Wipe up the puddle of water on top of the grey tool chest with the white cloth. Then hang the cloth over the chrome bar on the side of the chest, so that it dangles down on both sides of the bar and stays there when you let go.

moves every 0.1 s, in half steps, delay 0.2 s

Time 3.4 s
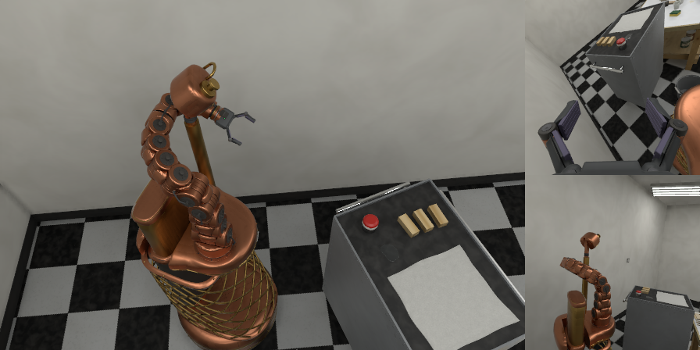C556 R462838533583544465448536422096e381799505

hold
R491484504499496496500
R477462515496488491500
R463438527494482483500
R455422537493476479500e466494475
R448412540493474477500e465492471
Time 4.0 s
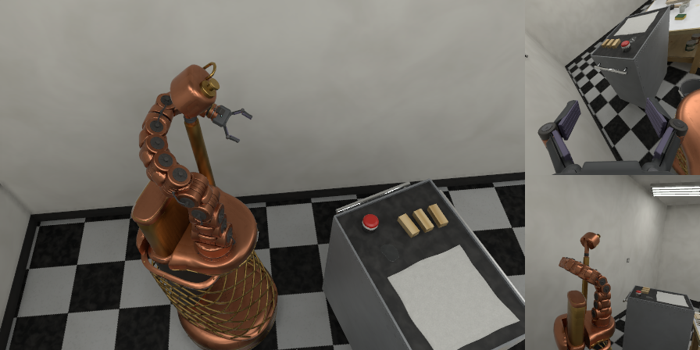C556 R457831536588538470456537418096e377800502

R445408539492474475500e463500471
R443408537492474473500e465500473
R442408535492474473500e472496474
R440408534492474475500e472502474
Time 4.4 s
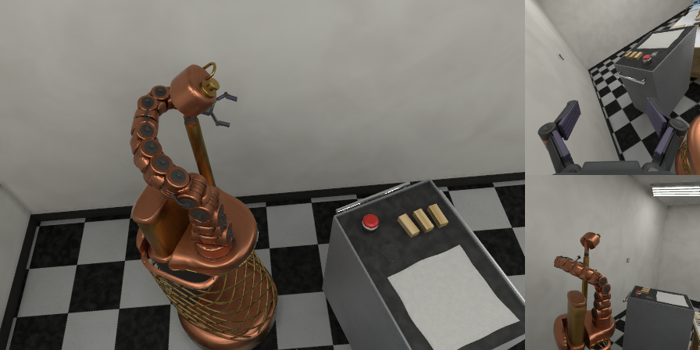C556 R447815543596523484476538411096e372798497

R441406532494476475500e474504475
R441406528494476473500e478500474
R438408524494476473500e481490471
R436406516494478475500e483490469
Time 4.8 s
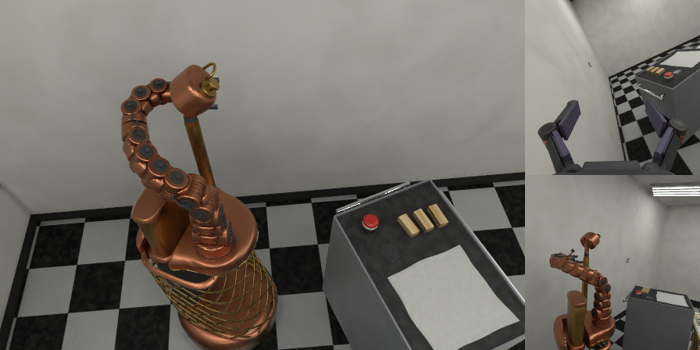C556 R433793550600503503501536407096e365798491

R437406512497478476500
R438404506499478476500
R436404500499480476500
R435406494501480475500
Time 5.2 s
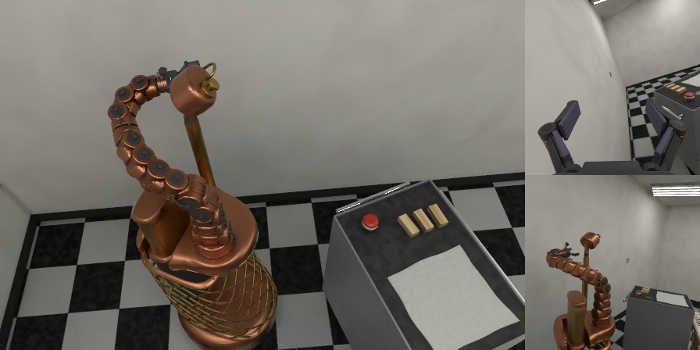C556 R420773553597487518522531408096e362795484

R436406490502480473500
R436406481505480474500
R437406475505482474500
R438406471505482474500
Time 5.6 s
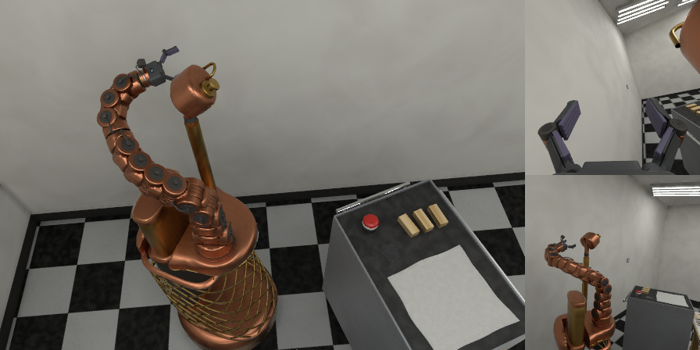C556 R406754550591471531539527412096e360794477

R440410468505482476500
R442410462505484476500
R445410455505484476500
R449412448505486478500e502480452
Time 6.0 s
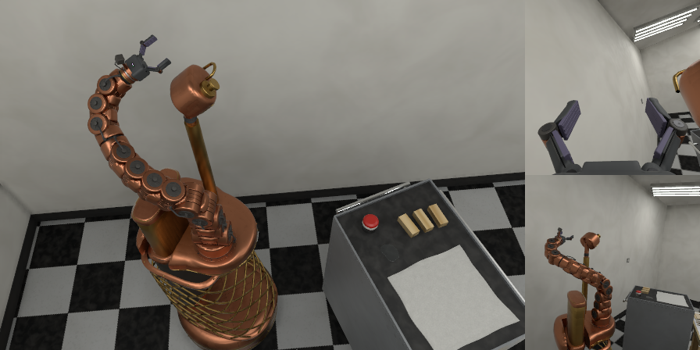C556 R394735543581456540553523418096e358792470

R452414441508488480500e504478454
R457416438508490482500
R466418430507492484500
R476422421507494486500
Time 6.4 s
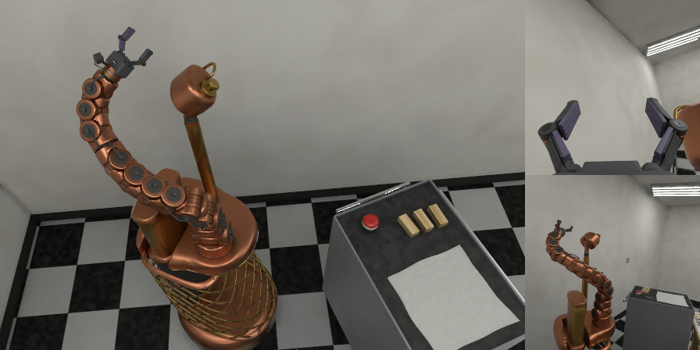C556 R384717531571444544562519424096e359787461

R487426413508496490500
R498432408507496494500
R508440406506498499500
R521448403507502503500
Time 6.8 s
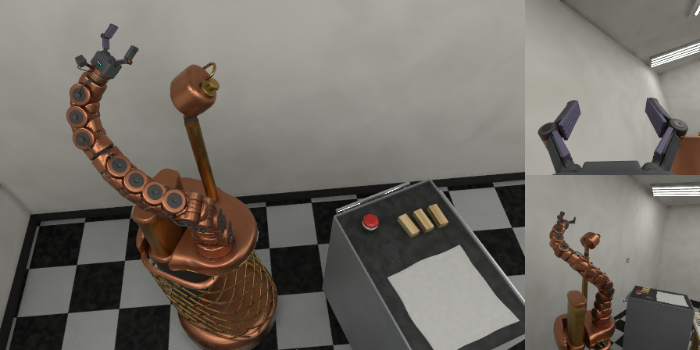C556 R381701514566438543566518427096e361783451

R533456402506504507500
R546466404504506509500
R557474405505506513500
R564486410503508516500
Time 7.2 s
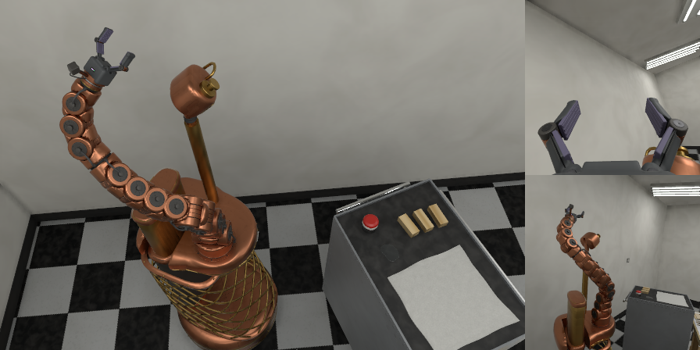C556 R388692493569440540563524426096e364778440

R571494414502508520500
R580504417501510522500
R586514427499510523500e528484459
R590524435497512525500e531486464
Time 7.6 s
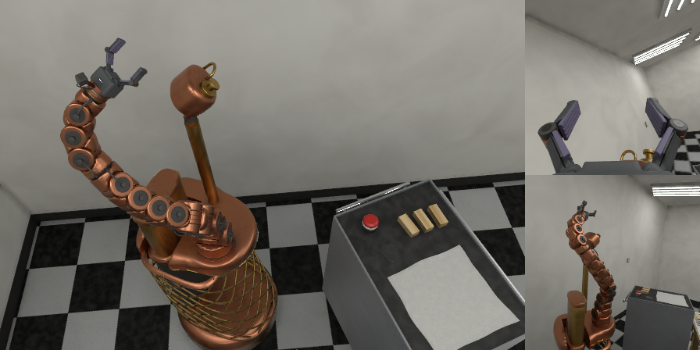C556 R402690475578449536556532424096e369775430

R591530441498512527500
R594538446498514527500
R595542450498514527500
R589542459497512525500
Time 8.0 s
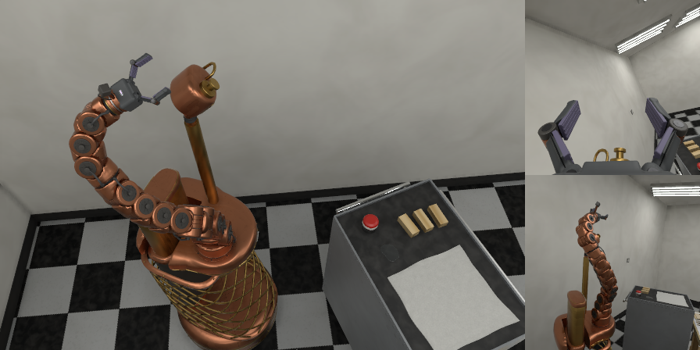C556 R422696463588464530543540419096e375773421

R579538468497512523500
R552528478498510517500
R524512490
hold
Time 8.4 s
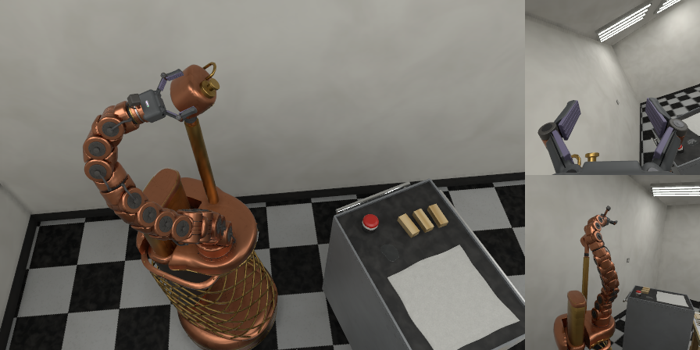C556 R438704456595478524531543416096e379771417

hold
hold
R519520492499502504500
R542542485498504509497e514512470
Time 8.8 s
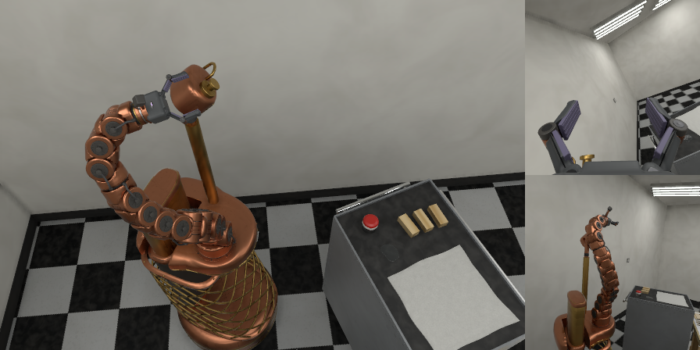C556 R438704455595479523530544415096e379771417

R562558476497506513500e520516461
R571568478495506515496e522516462
R574574475498506517500e522516462
R575576471498508517500e525516464
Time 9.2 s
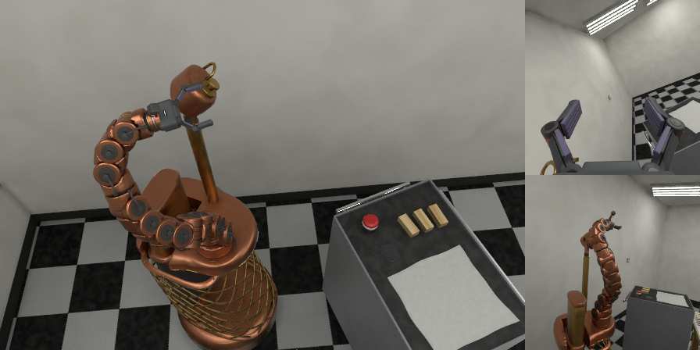C556 R450715452597487520524544413091e382774410

R578578474496508519500e526512470
R578578474496506519496e530510471
R576576473496508517500e535508474
R576576475496508517500e539506475
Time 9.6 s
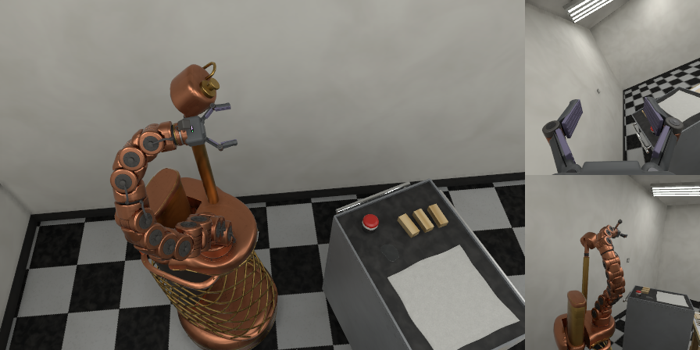C556 R466731446599498515514545412088e387778403

R576574475496508517500
R576576473496508519497
R576576475496508519500
R576576475496508517500
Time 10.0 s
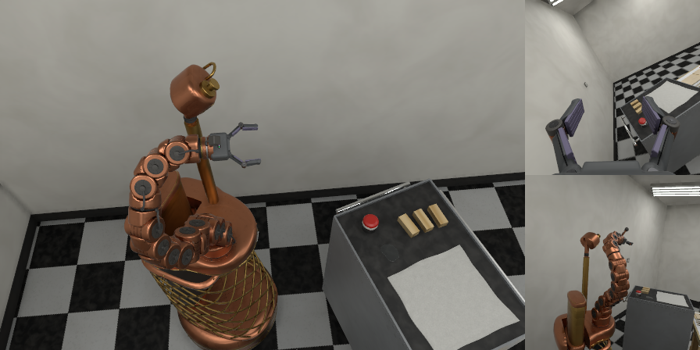C556 R482747440599510510504543410084e396779397

R576576475496508517500e578510472
R576574475496508517496e590514472
R576576473496508519500e597518476
R574576475496508519497e602526481
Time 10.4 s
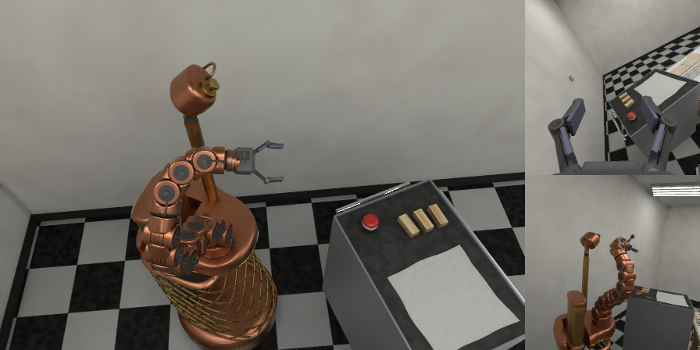C556 R499762435597522504495540409081e412782391

R572572476496510517500e608534486
R570568476496510517500
R563562480497508515500
R557558481497508515500e596546509
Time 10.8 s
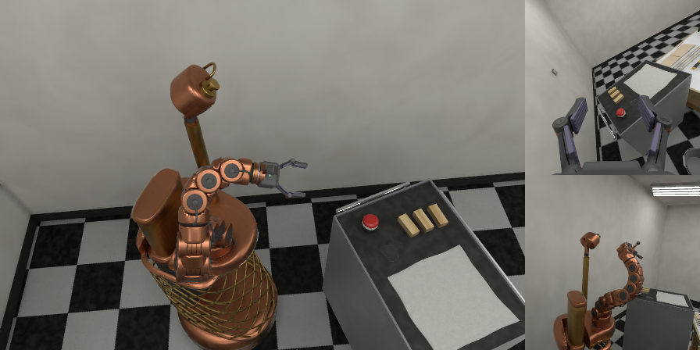C556 R514777430594533498486537408078e435790387

R552552484497508513497e594550516
R542540488496506511500
R529528493498504509500
R521522493497504507500
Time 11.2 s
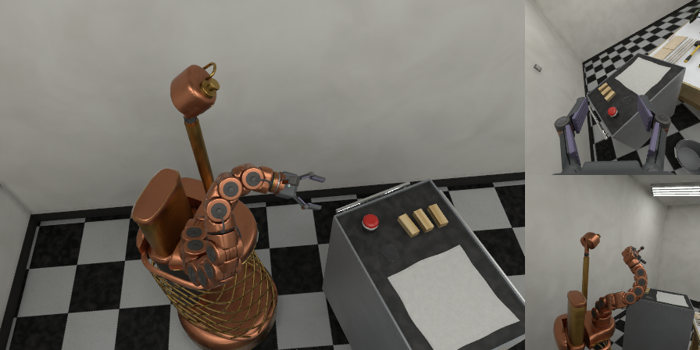C556 R525788426591540494479534408075e453801389

R520522496497504507500
R519520494
R519518494499502504500e498512509
R517518494499502504500e477496505
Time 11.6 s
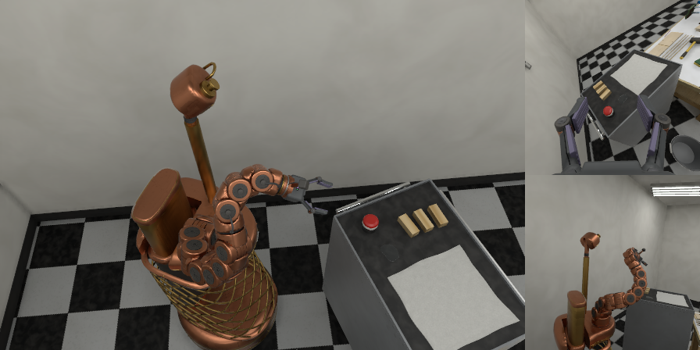C556 R529792425589544492476532408075e456805392

R520522496499502504497e456486504
R526528490499502506500
R532534487499502506500
R536536486499502506500e469482509
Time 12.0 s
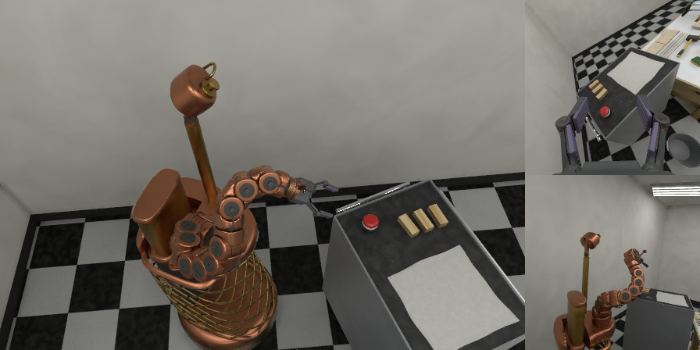C556 R534797423587548489472529408072e451803394

R534534486499502506500
R549548483500502508500
R565566477499504513497
R572574474497506515500
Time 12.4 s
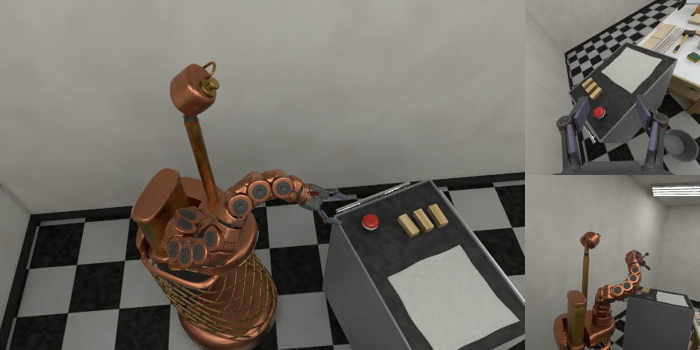C556 R543806420584553486468526409072e449800397

R574574475497508515495
R572574474495508515500
R576574473495508513500
R574572475497506513500
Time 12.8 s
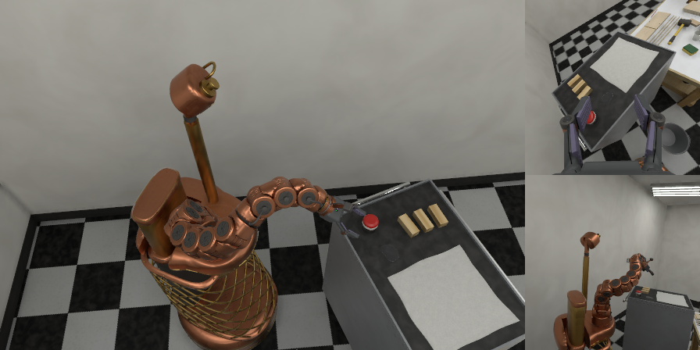C556 R558821414576563481461520410067e459799402

R574574475497508513497
R575572477495508513500e577516540
R575572477495508513500e582518547
R569564478494508512500e577518550
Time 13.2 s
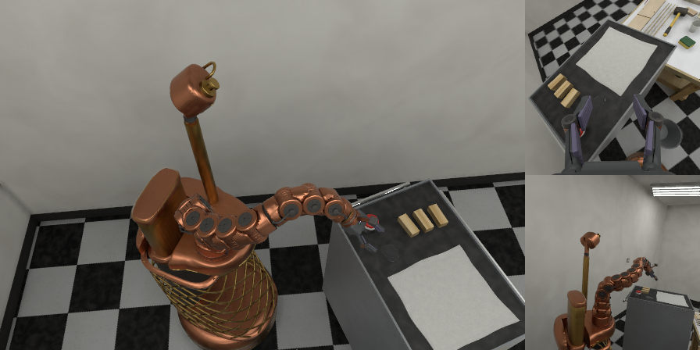C556 R574837409567570476454513412064e475801409

R562556482496506509500e571516554
R552548486496506509496e566520555
R537534490495504505500e543510548
R526522496495502503500
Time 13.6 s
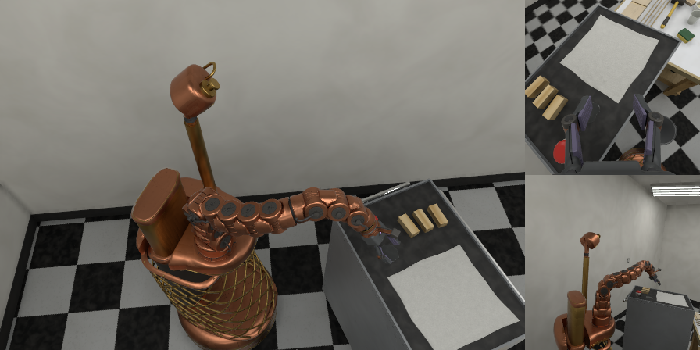C556 R587850404559576472450507414061e490805420

R519514494496502501500
R522516497498502502500
R521516495498504502500
R522514497
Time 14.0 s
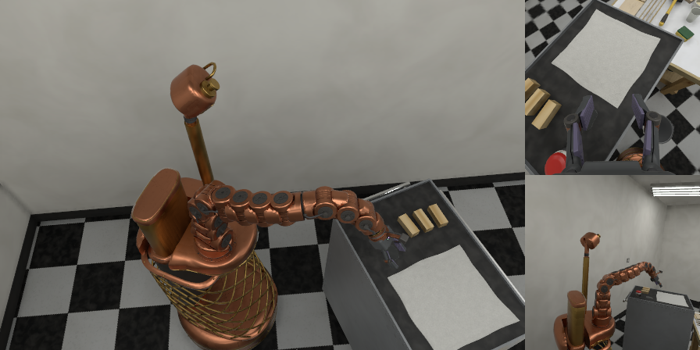C556 R591855403556577470449504414060e495806426

R520514498496502501500
R521512495497502503500
R528516496497502503500
R530520495498502502500e538510514
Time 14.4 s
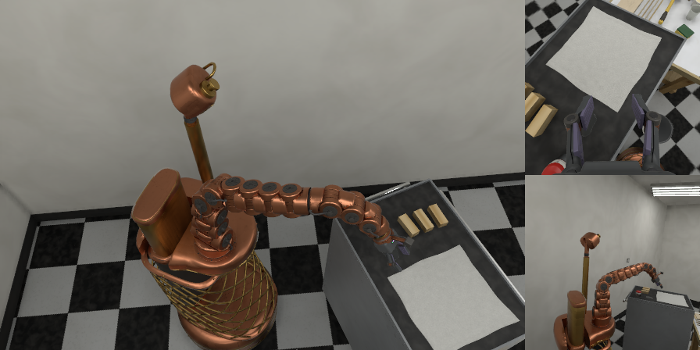C556 R595858401554578468447502415060e504809436

R525524494499502504500e531506501
R514516497
hold
hold
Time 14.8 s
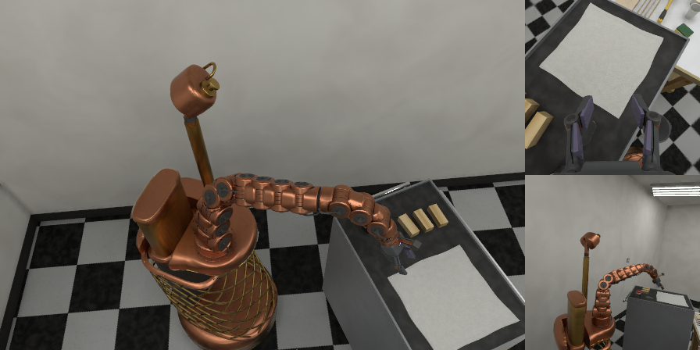C556 R600863400551579467446499416060e511811438

R500498500
hold
R503516497500500502500
R507542494503500505500e515508482
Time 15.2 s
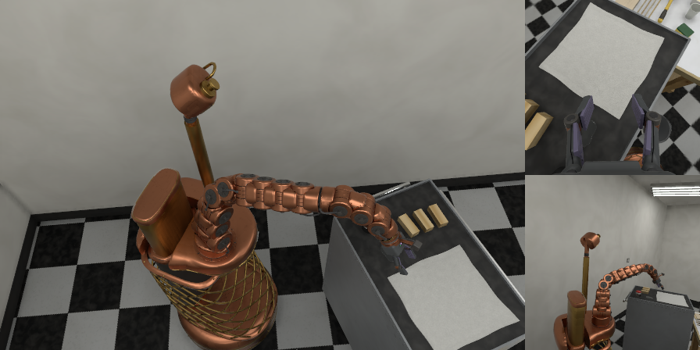C556 R600862400551579467446500416060e510811438

R512570489506502507500e527518473
R513590487508502508500
R517592486508500510500
R517586486508500508500e541540481
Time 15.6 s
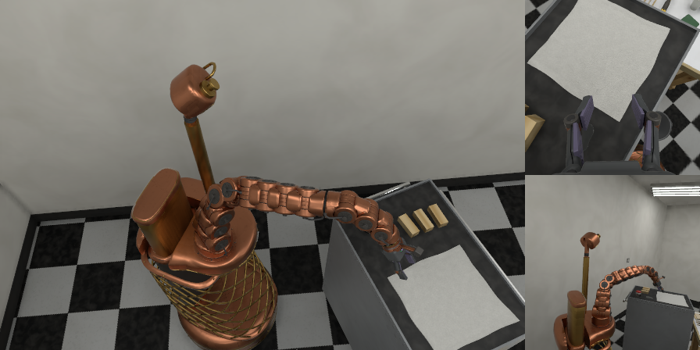C556 R602875399547583469445500417060e516816435

R514570489505500505500e530530479
R509550494503500503500e518516482
R505536497e513512487
R503528495502500502500
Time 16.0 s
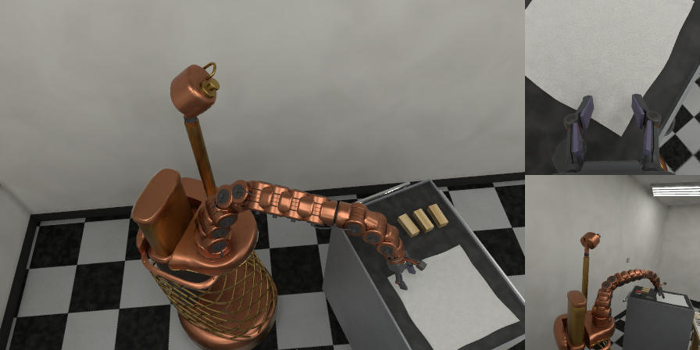C556 R606890397542586471444500417060e523823432

R503524495
R505522495
R503516497
hold
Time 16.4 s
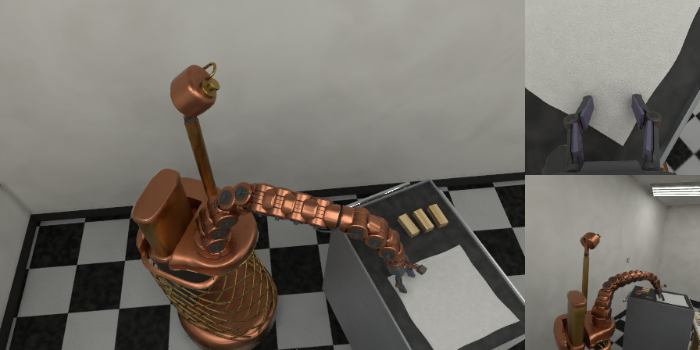C556 R606896396541587472444500417060e525826431

R500504500500500500497
R500504500500500500496
R502504500500500500490
R502506498500500500505
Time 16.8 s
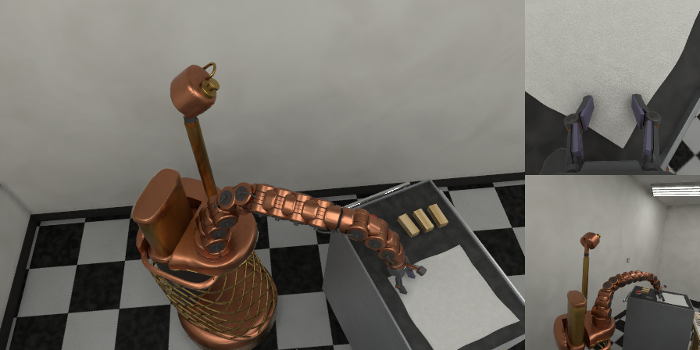C556 R606896396542587472444500417057e525826431

R500506498500500500505
hold
hold
hold
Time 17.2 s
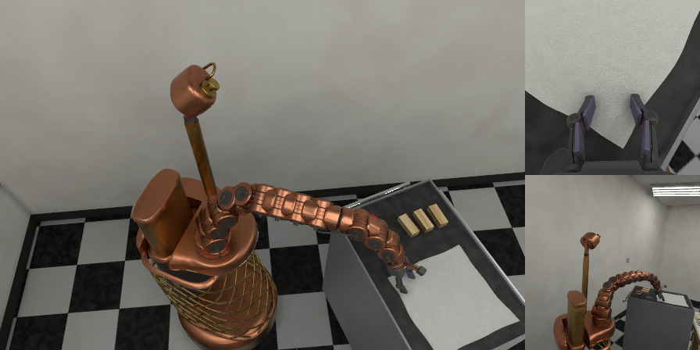C556 R606896395542586472444501417059e525826431

R500502500500500500490
R498500502500500500490
R498500502500500500490
R498502500500500502490
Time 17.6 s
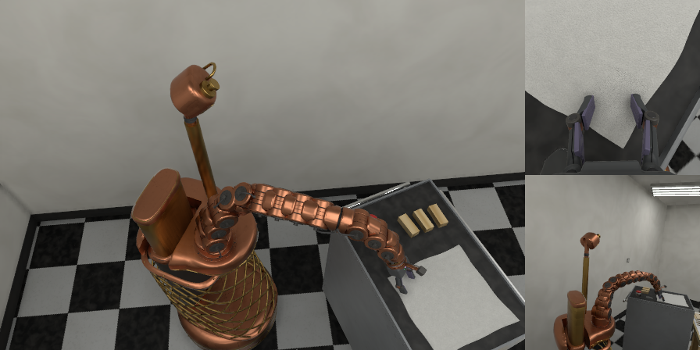C556 R606896396542586472444501417050e525825431

R500502500500500502490
R500502500500500500490
R500504500500500500490
R500504500500500500490
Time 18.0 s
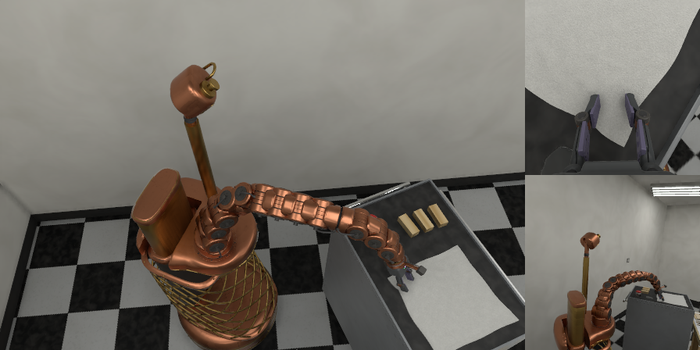C556 R606896396542587472444500417036e525825431

R500504500500500500490
R500504500500500500490
R500504500500500502496
hold
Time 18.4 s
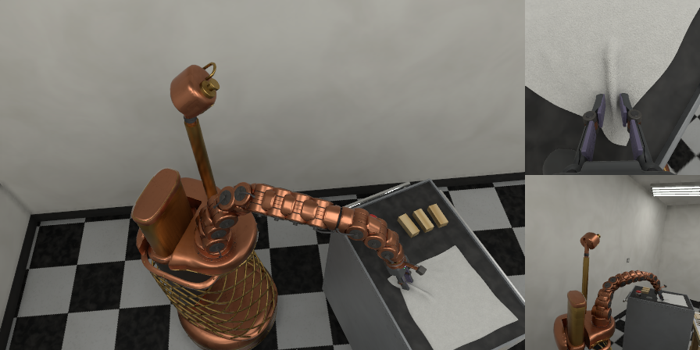C556 R606896396542586472444501417021e525825431

hold
hold
hold
hold
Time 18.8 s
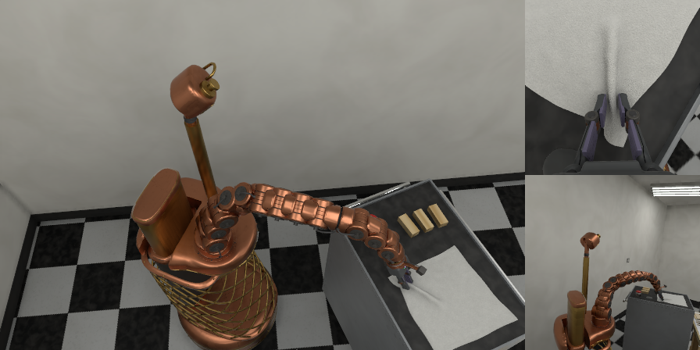C556 R606896396542587472444500417019e525825431

hold
hold
hold
hold
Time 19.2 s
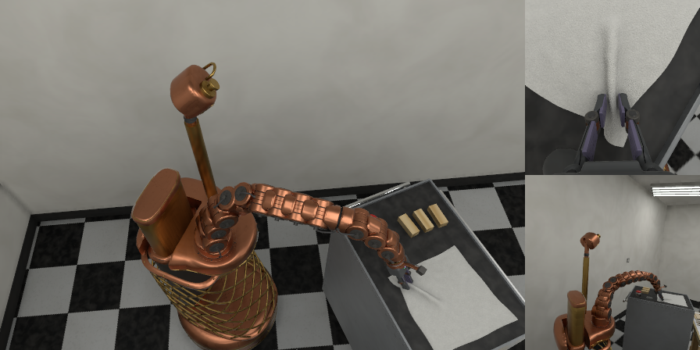C556 R606896396542587472444500417019e525825431

hold
hold
hold
hold
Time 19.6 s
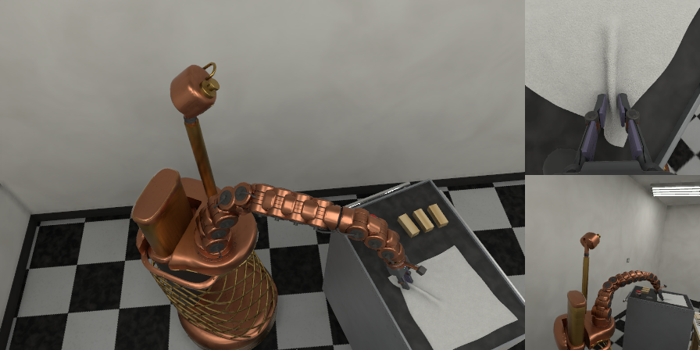C556 R606896396542587472444500417019e525825431

hold
hold
hold
hold
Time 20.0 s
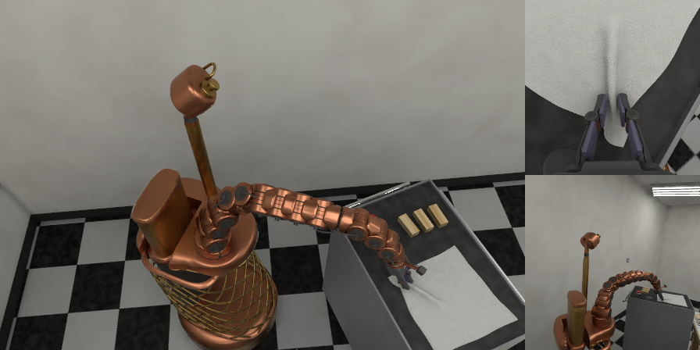C556 R606896396542587472444500417019e525825431

hold
hold
hold
hold
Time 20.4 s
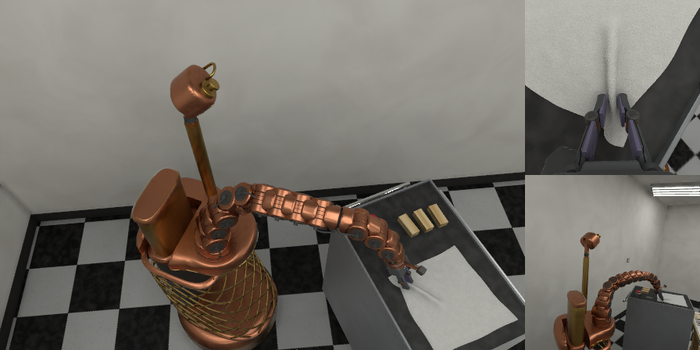C556 R606896396542587472444500417019e525825431

hold
hold
hold
hold
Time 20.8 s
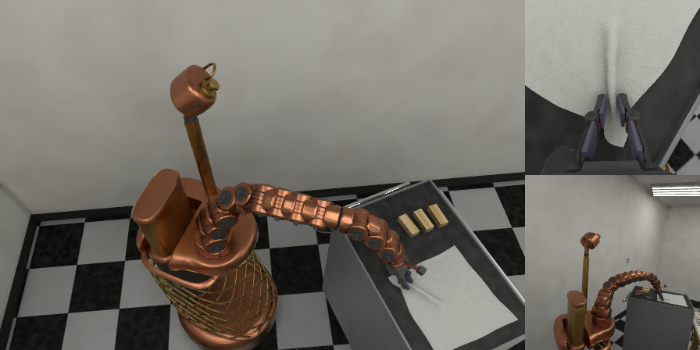C556 R606896396542587472444500417019e525825431

hold
hold
hold
hold
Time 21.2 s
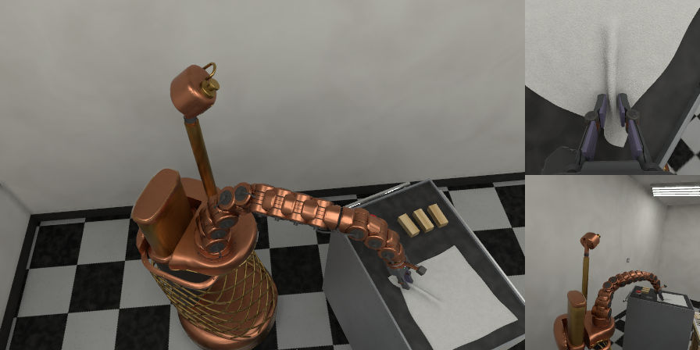C556 R606896396542587472444500417019e525825431

hold
hold
hold
hold
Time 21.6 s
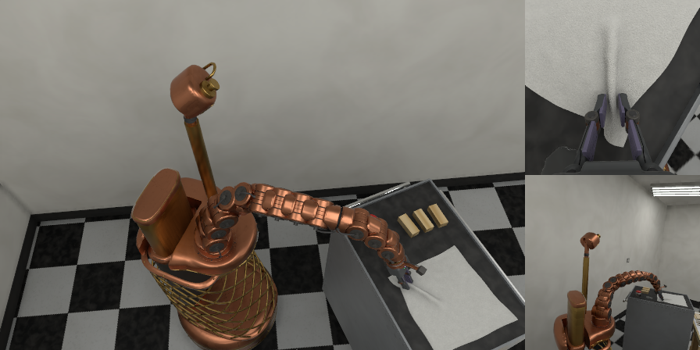C556 R606896396542587472444500417019e525825431

hold
hold
hold
hold
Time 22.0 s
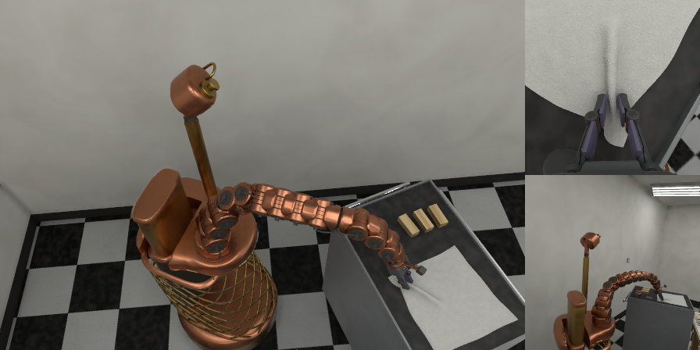C556 R606896396542587472444500417019e525825431

hold
hold
hold
R500504500500500500491
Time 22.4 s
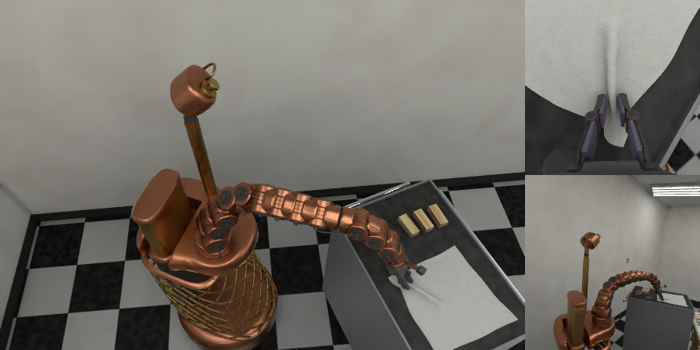C556 R606896396542587472444500417019e525825431

R500506500500500500491
R502506500500500500491
R502506500500500500493
R500506498500500500495
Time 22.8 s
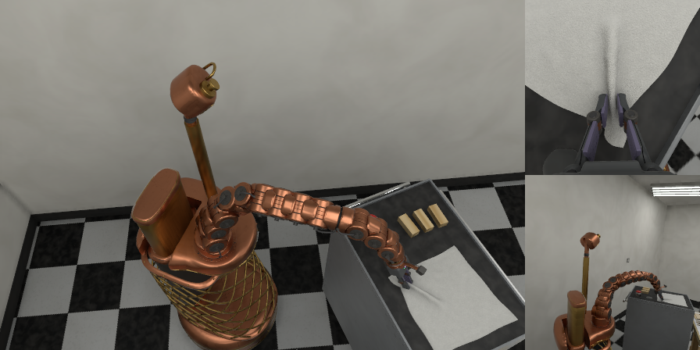C556 R606896396542587472444501417009e525825431

hold
hold
R500504500
hold
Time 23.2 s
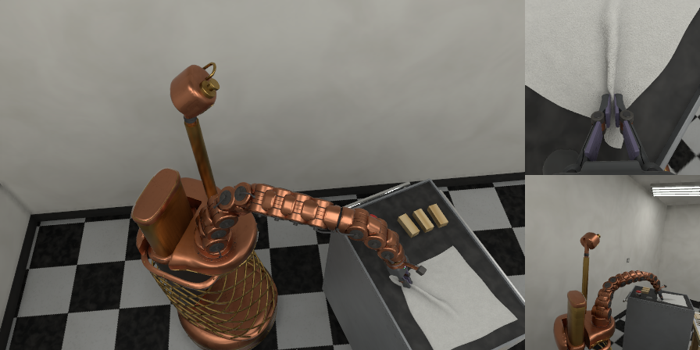C556 R606896396542586472444501417005e525825431

hold
hold
hold
R494488518500498502500
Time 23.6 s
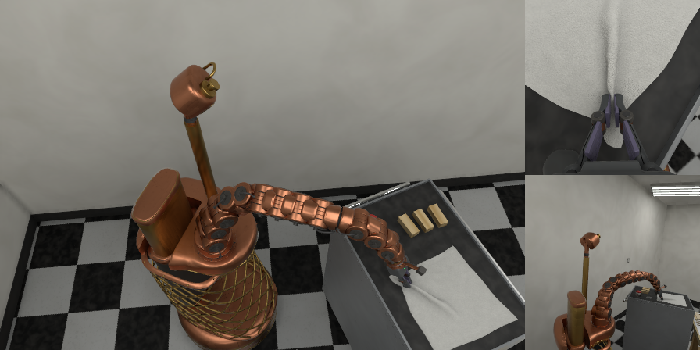C556 R606896396542586472444501417005e525825431

R484474536
R467472553501492504500
R451486556504486507500
R441492556506482509500
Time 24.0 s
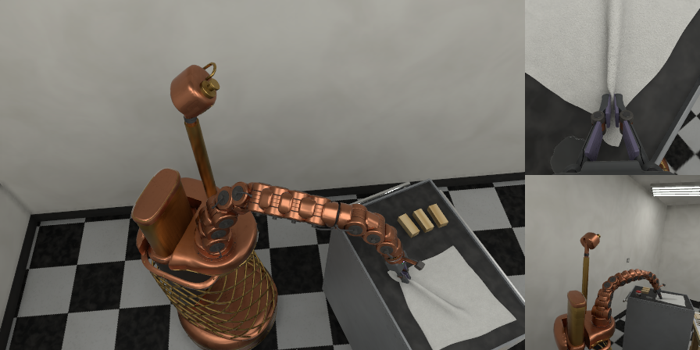C556 R604892401542587472445500416005e523822432

R439498557507482511500
R448506553507486511500
R463516547506490509500
R477522542
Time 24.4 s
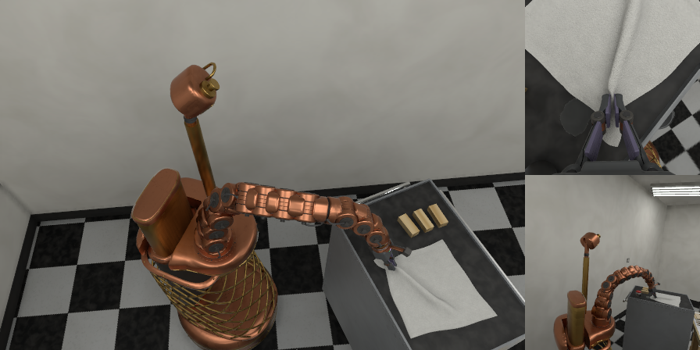C556 R591892414540589480456499410005e512811430

R484524547
R492518555e501504522
R499508562e505502530
R516504564
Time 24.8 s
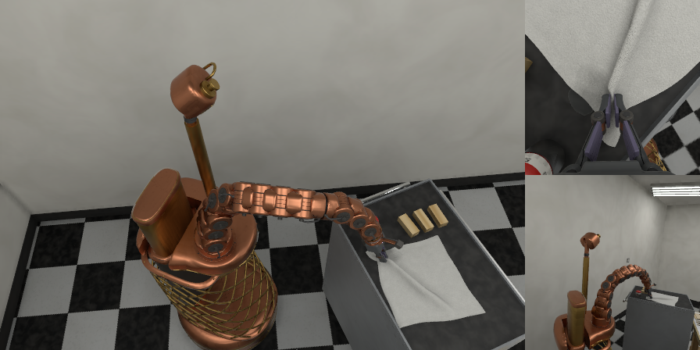C556 R588895422538590481457500410005e511810432

R537502555500498500500
R556502532
R565502508
R560502476
